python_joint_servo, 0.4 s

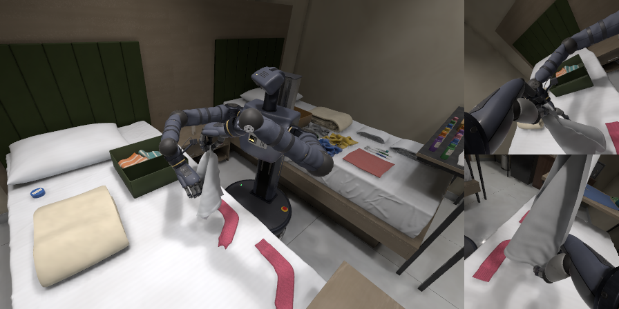R joints 94 24 -88 70 124 -70 -31, 568 -18 778, -25 6 -97, 22 98 0, 12, tips 15 31 124, 21 58 126, 4 58 126, -12 61 122, -28 63 109. L joints 105 30 -69 77 123 -74 -28, 539 23 1003, 4 -28 -96, -12 95 -28, 0, tips 17 -39 125, 22 -53 126, 4 -49 125, -13 -47 121, -28 -49 109. Torso joints 414. Base. Camera 1055 478 1437, -68 -47 -56, -60 79 7
right.servo_j([1.643, 0.423, -1.540, 1.220, 2.164, -1.220, -0.545])
right.gripper.move(0.012)
right.move_thumb(0.015, 0.031, 0.124)
right.move_index(0.021, 0.058, 0.126)
right.move_middle(0.004, 0.058, 0.126)
right.move_ring(-0.012, 0.061, 0.122)
right.move_little(-0.028, 0.063, 0.109)
left.servo_j([1.838, 0.520, -1.200, 1.336, 2.151, -1.284, -0.481])
left.gripper.move(0.000)
left.move_thumb(0.017, -0.039, 0.125)
left.move_index(0.022, -0.053, 0.126)
left.move_middle(0.004, -0.049, 0.125)
left.move_ring(-0.013, -0.047, 0.121)
left.move_little(-0.028, -0.049, 0.109)
torso.move(0.414)
base.move(0.000, 0.000, 0.000)

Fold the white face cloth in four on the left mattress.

right.gripper.move(0.000)
right.move_thumb(0.015, 0.039, 0.124)
right.move_index(0.021, 0.047, 0.124)
right.move_middle(0.004, 0.048, 0.125)
right.move_ring(-0.012, 0.053, 0.122)
right.move_little(-0.028, 0.053, 0.109)
left.move_thumb(0.021, -0.080, 0.100)
left.move_index(0.018, -0.024, 0.112)
left.move_middle(0.005, -0.038, 0.118)
left.move_ring(-0.012, -0.047, 0.122)
